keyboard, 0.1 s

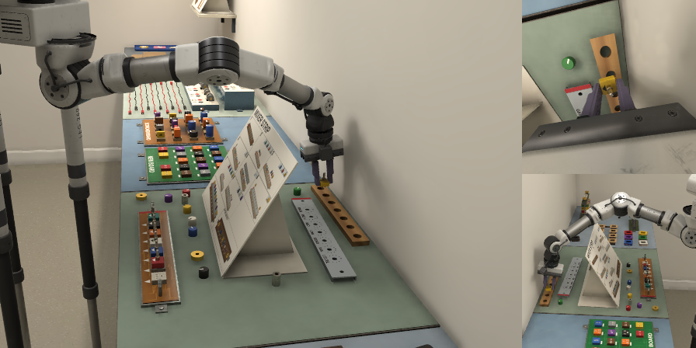R 203 606 1426, 15 99 3, 96 -15 23, 27. Base. Camera 670, 2 39 92, 100 -4 0

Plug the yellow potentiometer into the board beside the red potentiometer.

> a5 r5 s19 x27
